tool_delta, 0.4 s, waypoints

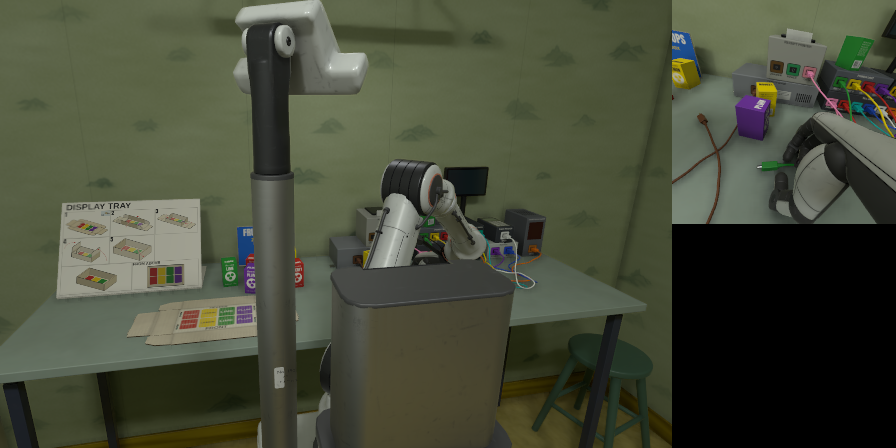R 240 573 1200, -42 91 2, 3 -1 100, 10, tips 25 44 155, 25 89 157, 9 62 105, -14 58 93, -31 56 83. Base. Camera 1391, 0 27 96, 100 -1 0

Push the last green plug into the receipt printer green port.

R503500501502500492499t500501500i500500500m499501501r500500501l500500501 B500500500
